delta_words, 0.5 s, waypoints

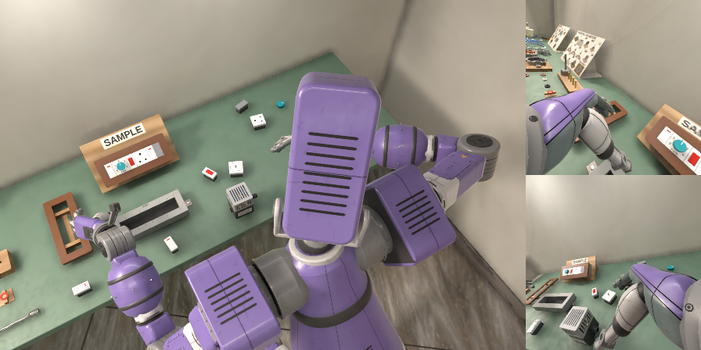R 40 1048 693, -69 63 -35, -45 0 90, 96, tips 15 -10 123, 21 99 126, 4 105 125, -12 105 122. L -482 1079 551, -5 67 74, 100 -1 8, 87, tips 15 5 125, 21 -98 126, 4 -98 126, -13 -99 122. Base. Camera 1210, -2 85 53, 100 2 0

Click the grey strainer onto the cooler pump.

done
